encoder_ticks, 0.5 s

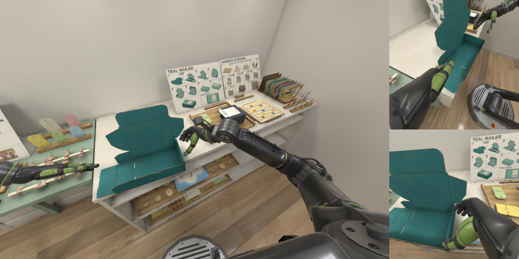R joints 41 41 -46 119 48 -65 74, 469 -53 962, -6 64 -77, 100 0 -7, 75, tips 15 2 124, 21 92 125, 4 92 125, -12 92 121, -28 94 108. L joints 68 84 -78 97 126 -69 -16, 362 347 955, -48 -37 -80, -81 55 22, 30, tips 56 -104 75, 27 -143 98, 4 -154 102, -17 -139 104, -40 -120 88. Torso joints 429. Base. Camera 101 -17 1403, 71 -16 -69, -22 -98 0
2519,2510,1528,3402,2596,1312,2886,75,15,2,124,21,92,125,4,92,125,-12,92,121,-28,94,108,2827,3007,1163,3154,3480,1264,1862,30,56,-104,75,27,-143,98,4,-154,102,-17,-139,104,-40,-120,88,429,0,0,2048

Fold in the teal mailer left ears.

2650,2407,1420,3378,2593,1155,2793,81,15,-1,124,21,95,125,4,95,125,-12,96,121,-28,95,107,2846,2779,1104,2855,3536,1211,1838,29,56,-104,74,27,-144,96,4,-154,102,-17,-145,97,-40,-123,85,429,0,0,2048
